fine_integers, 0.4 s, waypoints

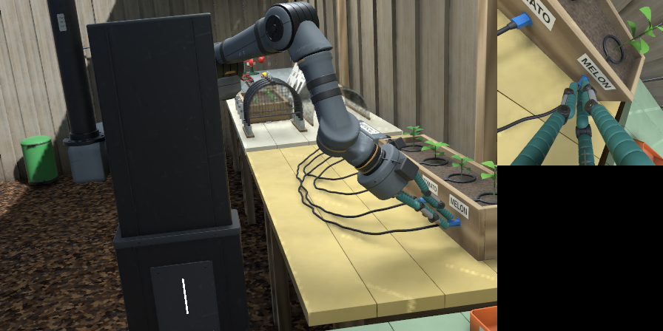R -173 -548 62, 0 -72 -70, 0 -70 72, 9. Base. Camera -1218 -91 526, 96 -6 -28, -9 -99 -9
-17292,-54820,6201,23423,39,11,950,0,0,0

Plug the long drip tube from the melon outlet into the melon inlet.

-17217,-54776,6194,23428,38,12,2969,-1,1,-3
